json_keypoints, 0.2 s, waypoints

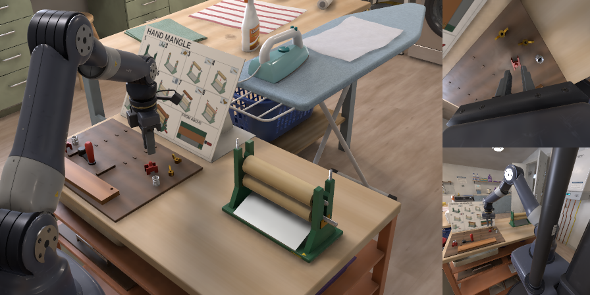R 526 236 90, 0 0 -100, -37 -93 0, 22. Base. Camera -169 -763 860, 58 60 -55, 70 -71 -4
{"arm": {"points": [526.7, 235.9, 210.1, 534.1, 255.7, 90.1, 518.4, 216.4, 90.1]}, "base": [0.0, 0.0, 0.000]}

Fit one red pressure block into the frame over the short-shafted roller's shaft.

{"arm": {"points": [523.3, 236.9, 194.2, 531.8, 256.7, 74.3, 516.5, 217.3, 74.1]}}
